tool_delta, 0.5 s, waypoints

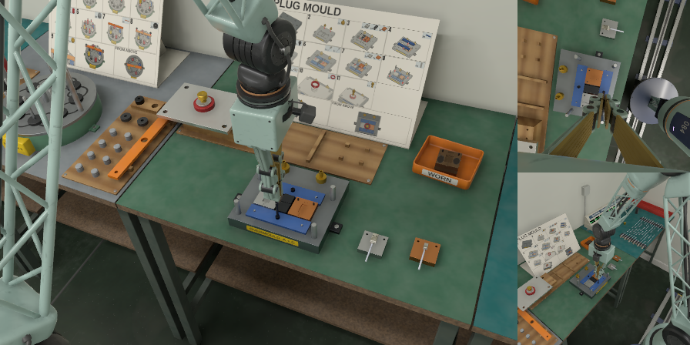R -42 767 698, -1 100 0, -36 -1 -93, 3. Base. Camera 1672, -7 72 70, 100 9 0

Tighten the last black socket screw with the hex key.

R500498500501501564497 B500500500
